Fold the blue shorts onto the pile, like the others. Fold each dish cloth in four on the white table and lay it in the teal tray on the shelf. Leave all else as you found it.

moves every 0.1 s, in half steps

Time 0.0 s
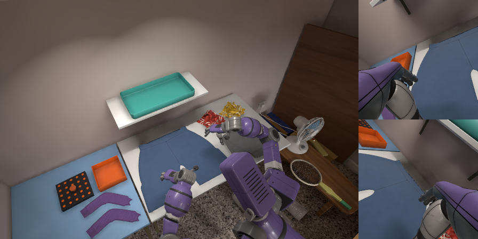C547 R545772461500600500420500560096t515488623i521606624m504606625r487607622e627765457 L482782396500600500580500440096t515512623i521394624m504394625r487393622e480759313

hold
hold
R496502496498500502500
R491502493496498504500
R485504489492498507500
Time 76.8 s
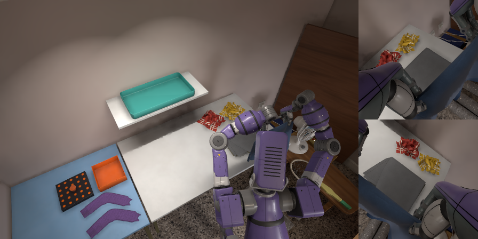C547 R657758478517593466453538580004t516529625i521548625m503547626r487547622e691748425 L615758456517593467516464408001t517464624i521446626m505449627r487453622e545734427

hold
R484506507502500500500 L482508505
R469514514504500502500 L469516512502500500500
R461522517 L461520517504500502500
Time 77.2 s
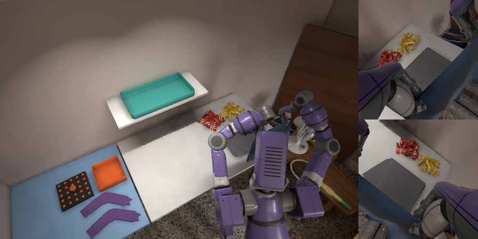C547 R654759479517593468453536580004t516529625i521548625m503547626r487547622e690749426 L612759457517593467516465408001t517464624i521446626m505449627r487453622e542736428

R467522518502500502500 L465520519
R475524520504500502500 L473524520502502502500
R480526524 L478526524504502502500
R482528525504500502500 L482528525504500502500
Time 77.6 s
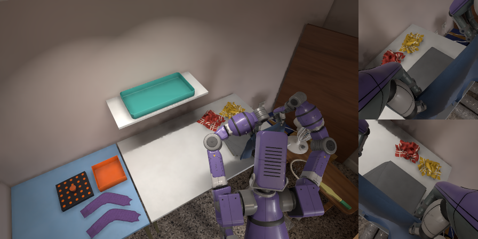C547 R649764483516594470453534581004t516529625i521548625m503547626r487547622e688751428 L607764462515594470516467407001t517464624i521446626m505449627r487453622e537739429

R486528525504500502500 L484528525504500502500
R488530525506500502500 L486530523504500504500
R488532525506500502500 L486532523504500504500
R486534527504500504500 L486534525504500502500
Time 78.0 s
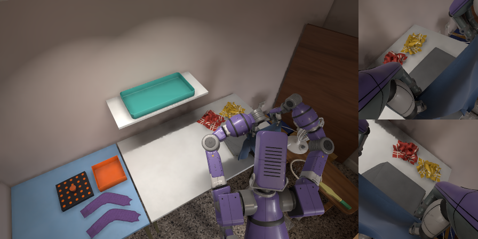C547 R646771488514595473452531582004t516529625i521548625m503547626r487547622e687754430 L604771467513595473517471406001t517464624i521446626m505449627r487453622e535742430

R486534527504500504500 L486534525504500502500e484516503
R486534527504502502500 L486534525504500502500e484512501
R486532525506500502500 L486534525504500502500
R486532525506500502500 L484532525504500502500
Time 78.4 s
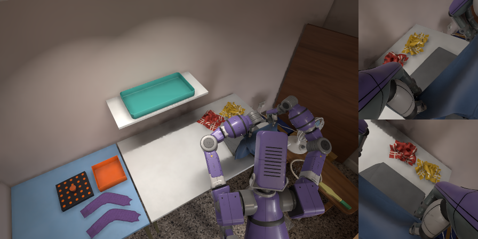C547 R644777493513596475452528583004t516529625i521548625m503547626r487547622e686758431 L602777471513596475517473405001t517464624i521446626m505449627r487453622e532745431

R486532527504500502500 L484530525504500502500
R486532527504500502500 L486532525504500502500
R486532527504500502500 L484532527504500502500
R486532527504500504500 L484532527504500504500
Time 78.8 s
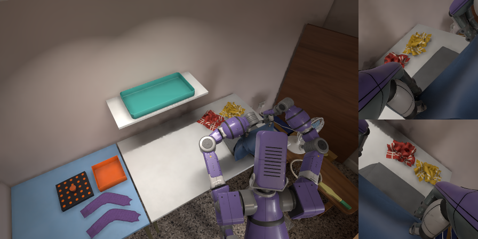C547 R641783498512597478451525584004t516529625i521548625m503547626r487547622e684761433 L599783477511597478518476405001t517464624i521446626m505449627r487453622e531749432

R486532527504500504500 L484532527504500502500
R486530527506500502500 L486530527504500502500
R486528527 L486528525504500502500
R491518517504500502500 L489520515
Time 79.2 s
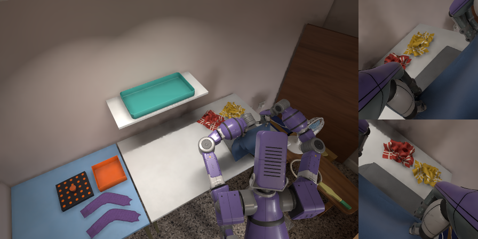C547 R638789504510598481451522584004t516530625i521548625m503548626r487547622e682764435 L596789482510598480518479404001t517464624i521446626m505449627r487453622e530753433

Re502496500
L498500500
hold
hold
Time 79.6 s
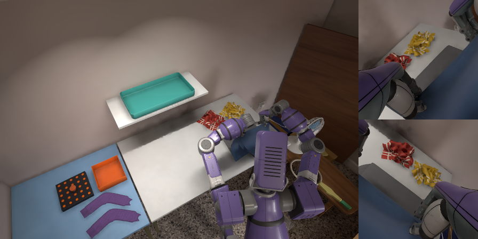C547 R637791505509598482451520585004t516530625i521549625m503548626r487547622e682763435 L595791484510598481518480404001t517464624i521446626m505449627r487453622e529753433

hold
hold
R497508510 L495508510502502500500
R491516519 L489516519
R488522525 L486522525502500502500
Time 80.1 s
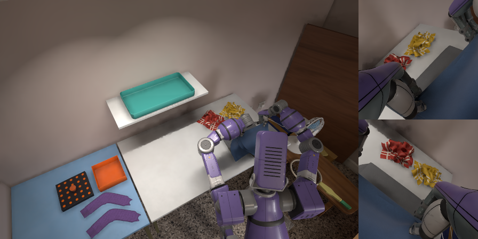C547 R636793507509598482451520585004t516530625i521549625m503548626r487547622e680764436 L594793486509598482518481404001t517464624i521446626m505449627r487453622e529754433

R488520523502500500500 L486522523
R489520521 L487522521
R489522521502500502500 L488522523e494506498
R490522523 L488522523502500502500
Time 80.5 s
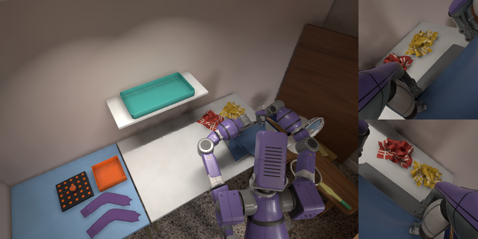C547 R634797512509598483451519585004t516530625i521549625m503548626r487547622e676766438 L592797490509598483518481403001t517464624i521446626m504449627r487452622e529756433

R490522523502500502500 L488522523
R489522521504500500500 L487524521
R489522521 L487524521502500500500
R489522521 L487524521
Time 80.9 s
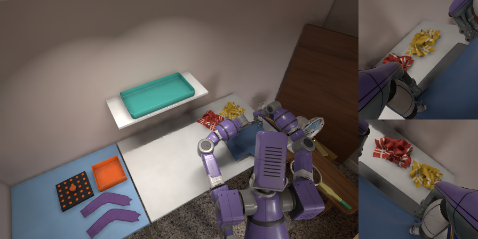C547 R631802517508598484451518585004t516530625i521549625m503548626r487547622e672768440 L589802495508598484518483403001t517464624i521446626m504449627r487452622e529759434

R489524521 L487524521
R489524521 L487526521
R491522521502500502500 L487526519
R491524521 L489526519
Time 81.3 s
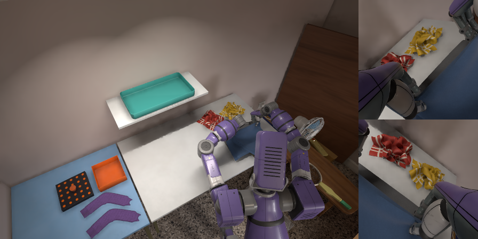C547 R629807521508598484450518585004t516530625i521549625m503548626r487547622e667770442 L587807499508598484518483403001t517464624i521446626m504449627r487452622e529762434

R491526519 L489526519
R491528517 L489528517
R493526515 L491528515
R497516510 L495520510
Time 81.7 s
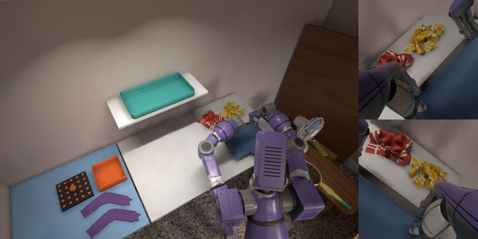C547 R627813524508598484450517585004t516530625i521549625m503548626r487547622e662772443 L585813503508598484518483403001t517464624i521446626m504449627r487452622e530765435

L496508504
hold
hold
R500502504 L496502504502500502500
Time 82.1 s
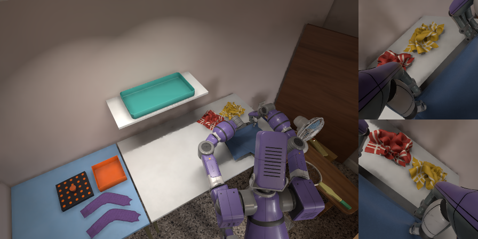C547 R627813525508599485450517585004t516530625i521549625m503548626r487547622e661772444 L585813503508598484518483403001t517464624i521446626m504449627r487452622e530766435

R497502508502500500500 L495502508
R495502510504500502500 L495502510502500502500
R495502510 L493502511504500502500
R497502510502500502500 L493502509
